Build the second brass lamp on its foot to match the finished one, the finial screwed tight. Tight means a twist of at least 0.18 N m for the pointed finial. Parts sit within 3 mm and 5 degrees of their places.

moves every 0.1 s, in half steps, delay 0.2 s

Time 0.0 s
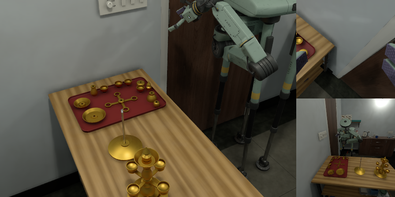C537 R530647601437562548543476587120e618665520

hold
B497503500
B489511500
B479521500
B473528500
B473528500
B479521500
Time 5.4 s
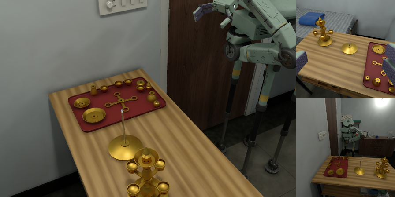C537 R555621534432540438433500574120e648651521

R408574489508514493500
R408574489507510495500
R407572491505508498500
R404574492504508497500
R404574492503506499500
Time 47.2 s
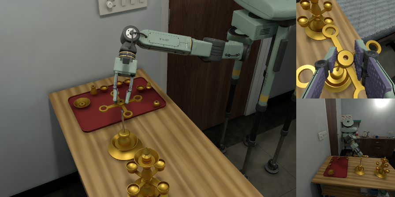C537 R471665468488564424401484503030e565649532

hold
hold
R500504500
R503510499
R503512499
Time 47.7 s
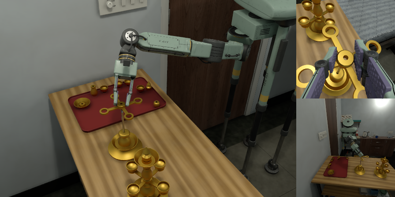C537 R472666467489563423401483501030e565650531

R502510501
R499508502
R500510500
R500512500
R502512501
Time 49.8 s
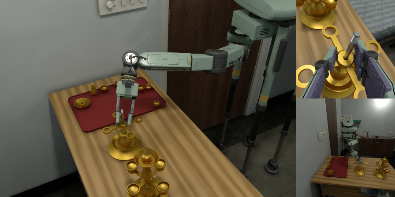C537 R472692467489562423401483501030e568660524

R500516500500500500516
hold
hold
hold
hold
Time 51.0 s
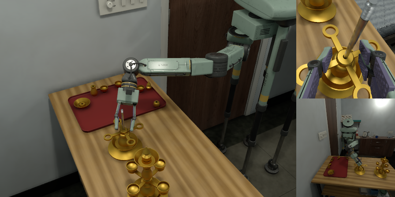C537 R472697468488563423402483501046e569663523

R489464573507524495500
R483464585508530493497
R482468589508534493500
R477474589506536492500
R474482587505538494500
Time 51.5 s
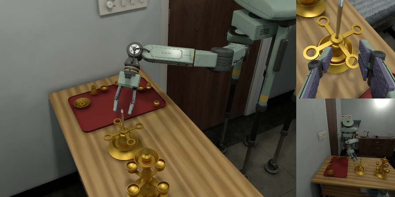C537 R470688485477567429403486518043e573656523

R465492585504538495500
R461504586501538498500
R458514586498536499500
R457520595498538499500
R457520595498538499500
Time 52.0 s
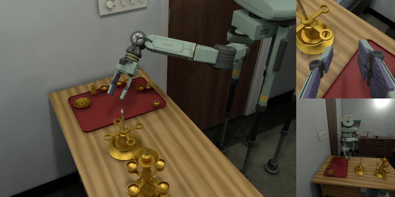C537 R462686508458569441413490549043e575654523

R458520597495538502500
R459520598494536504500
R461518599491536505500
R460518601491536505500
R459518600490536506500
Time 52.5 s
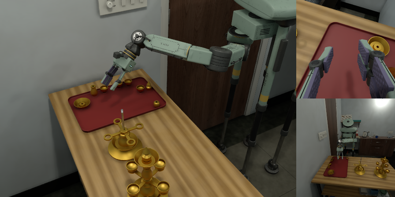C537 R451691533441567455434492574043e571657524

R460520596488534507500
R463520591488532507500
R465518583489528508500
R472516558492520507500
R480514532494512504500
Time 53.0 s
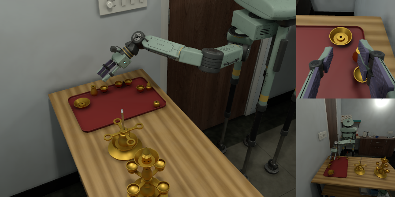C537 R441696558425559469460498591043e564660527

R488508516
R496502505500502500500
hold
hold
hold
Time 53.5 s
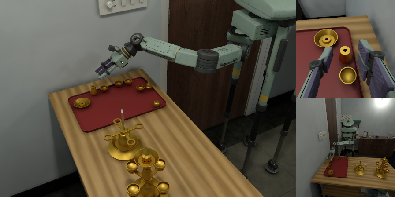C537 R438698565422556472467500594043e560663530

hold
R501500498
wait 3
R491514496
R479526492
R468544489
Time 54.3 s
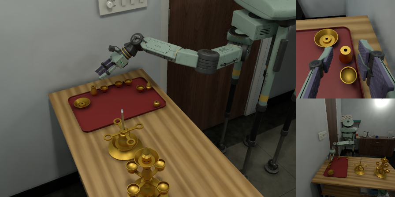C537 R438698564422556473467500594043e560663529

R462550486
R464548487
R471538491
R481524493
R489514495
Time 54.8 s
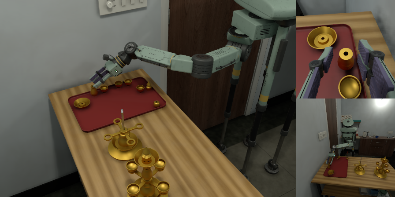C537 R429709561422556473467500594043e555670531

R495506497
hold
hold
R500500500499500502469
hold
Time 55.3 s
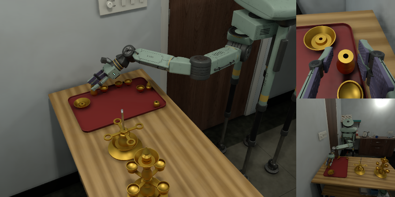C537 R427712561422556473467500594043e554672532

R500502500500500500500
hold
hold
hold
hold
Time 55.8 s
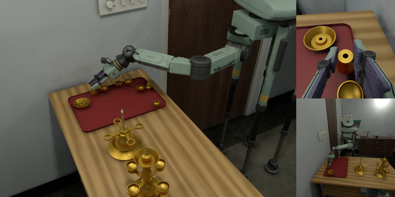C537 R427712560421555473467500594025e554672532

hold
hold
hold
R500482500
R502462496
R509434482
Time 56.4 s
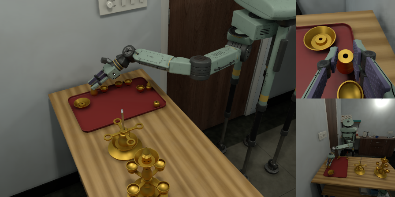C537 R427712561422556472467500594025e554672532

R517418464500498500500
R528414442500496500500e541452480
R535418428500494500500e550454475
R539424419500494500500e553462472
R539426414500494500500e552464476
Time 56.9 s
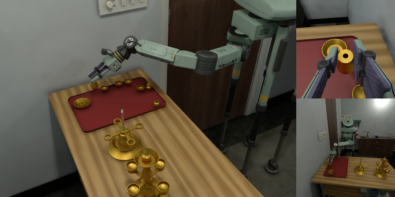C537 R431695552422556471465500594025e559665530

R540428413500492500500e550468480
R543430412500490500500
R544428417500486500500
R546430418500480500500e530490488
R550436415500478500500e527498486
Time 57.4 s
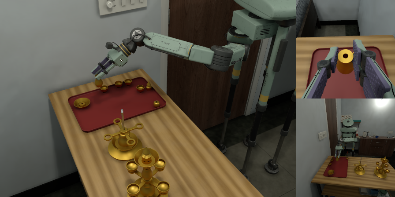C537 R442677530425557466459500591025e572656524

R551452409500480500500
R551462403499484502500
R551468398499488502500
R550474395499490502500
R550478395498492499500
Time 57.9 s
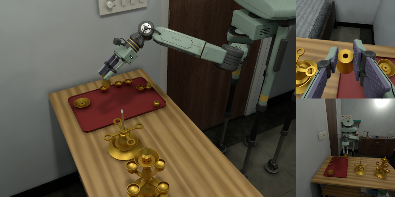C537 R454663507431556455445499583025e581653520

R550480395498494499500
R549480399499496502500
R547482403499496502500
R543488410
R530496432500496500500
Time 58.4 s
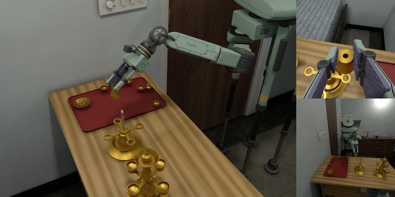C537 R467658480433556451440500580025e591654516

R519504456
R509504482
hold
hold
hold
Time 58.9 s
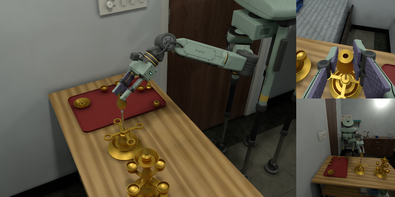C537 R472658467435556449439500579025e595656515

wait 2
R499502502497500501500
R497508501
R498512499
R498510499
R500510500
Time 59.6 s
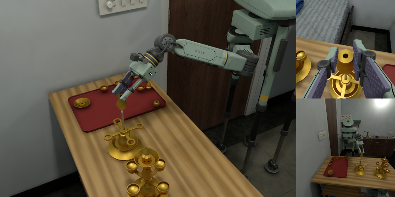C537 R472659467434555449439501579025e595657514

R502510501
R502512501
R500512500
R499512502
R500510500
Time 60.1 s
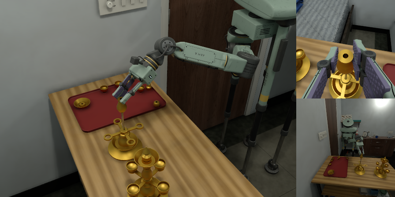C537 R472662467434555449439500579025e596658514

R502508501
R502506501
hold
hold
hold
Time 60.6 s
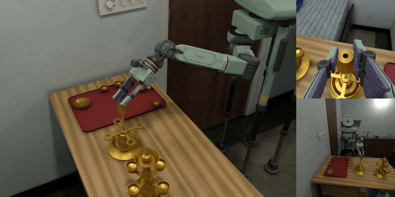C537 R472665467434555449439500579025e597660513

hold
R500498500
R500508500
R500526500
R500552500
R500574500
R502578501
